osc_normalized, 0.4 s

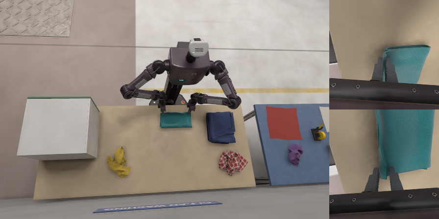R 256 -150 860, 39 9 -92, 92 0 39, 20. L 256 108 861, 38 -8 -92, 92 0 38, 4. Base. Camera 862 -354 2686, -33 11 -94, 5 99 10

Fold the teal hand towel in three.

[-0.138, 0.012, 0.042, 0.020, 0.130, -0.002, 0.50, -0.138, -0.006, 0.043, 0.005, 0.130, 0.001, 0.50, 0.000, 0.000, 0.000]
